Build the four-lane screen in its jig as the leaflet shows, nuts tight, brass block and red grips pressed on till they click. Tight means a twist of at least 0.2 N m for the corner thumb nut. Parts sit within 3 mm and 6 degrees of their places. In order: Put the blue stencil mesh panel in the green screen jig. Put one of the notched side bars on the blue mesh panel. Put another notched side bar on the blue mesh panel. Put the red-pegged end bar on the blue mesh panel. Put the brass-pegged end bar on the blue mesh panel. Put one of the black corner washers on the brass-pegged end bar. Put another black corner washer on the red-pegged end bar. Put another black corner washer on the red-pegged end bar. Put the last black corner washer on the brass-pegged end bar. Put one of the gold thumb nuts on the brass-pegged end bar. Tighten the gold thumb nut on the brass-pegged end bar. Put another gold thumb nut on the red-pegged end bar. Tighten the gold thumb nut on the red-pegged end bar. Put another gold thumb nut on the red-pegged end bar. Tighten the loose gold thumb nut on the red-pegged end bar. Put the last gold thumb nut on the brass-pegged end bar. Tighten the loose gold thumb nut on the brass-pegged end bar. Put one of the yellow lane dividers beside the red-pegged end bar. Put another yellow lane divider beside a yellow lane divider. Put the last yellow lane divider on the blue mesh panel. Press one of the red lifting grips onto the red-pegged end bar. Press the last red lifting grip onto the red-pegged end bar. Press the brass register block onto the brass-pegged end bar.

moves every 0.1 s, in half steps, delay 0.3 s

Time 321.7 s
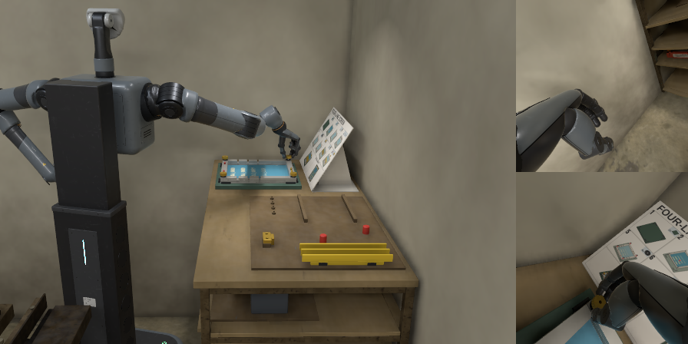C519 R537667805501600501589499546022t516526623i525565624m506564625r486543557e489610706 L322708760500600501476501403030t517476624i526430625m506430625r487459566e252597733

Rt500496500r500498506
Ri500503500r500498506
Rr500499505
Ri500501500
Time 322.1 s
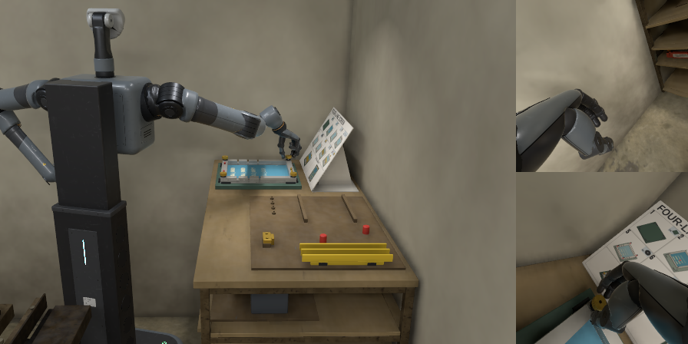C519 R537667805501600501589499546035t516520623i526572624m506572625r487541560e489611706 L322707760500600501476501403030t517476624i526430625m506430625r487459566e252597733

Rr500500502
hold
Rr500500501
hold
hold
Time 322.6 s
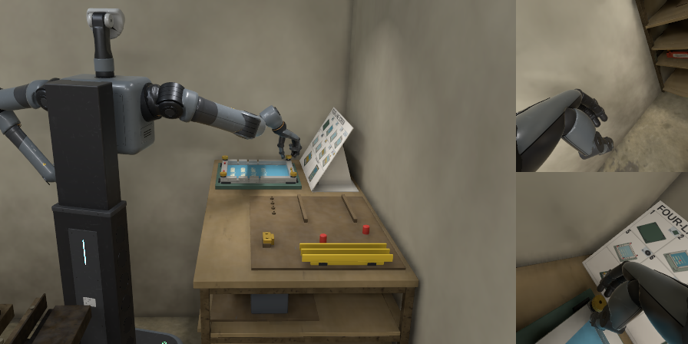C519 R537667805501600501589499546038t516520623i526574624m506574625r487540566e489611706 L322707760500600501476501403030t517476624i526430625m506430625r487459566e252597733

R502500512498498501500
R506504526500496503500
R510504533498494501500
R514504530500494500500
R517500522502494499500t501501500
R524500511502494499500
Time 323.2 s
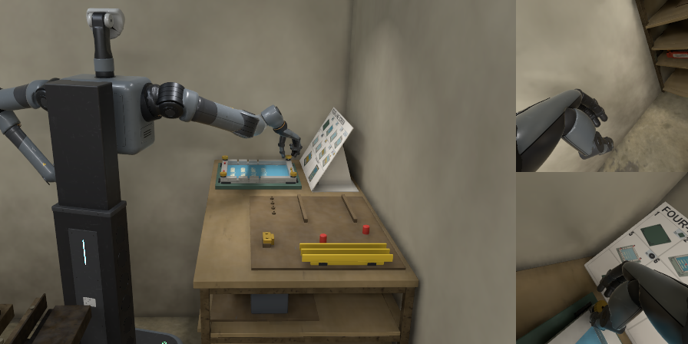C519 R538668809499600501588500548038t516519623i526574624m506574625r487540567e488610709 L322707760500600501476501403030t517476624i526430625m506430625r487459566e252597733

R527500504500494500500t500502500
R526500497500494500500
R524500489499494498500
R519500479499494498500t497501500
